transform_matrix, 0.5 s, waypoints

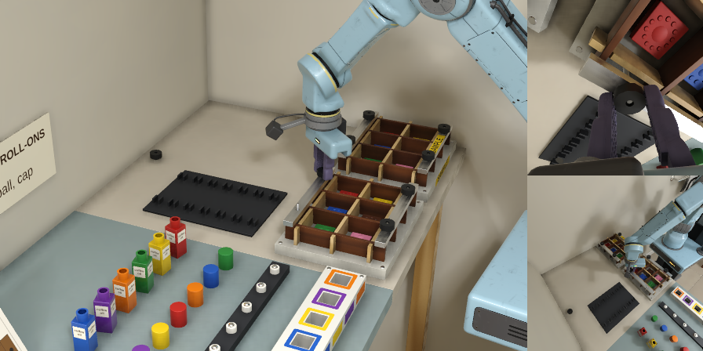R 532 60 77, 0 0 -100, -83 56 0, 24. Camera -123 1366 855, 45 -75 -48, -86 -52 1
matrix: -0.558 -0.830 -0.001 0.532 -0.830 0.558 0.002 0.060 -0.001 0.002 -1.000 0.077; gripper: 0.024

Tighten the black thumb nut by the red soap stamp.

matrix: -0.865 -0.501 0.001 0.528 -0.501 0.865 0.003 0.055 -0.002 0.002 -1.000 0.077; gripper: 0.000
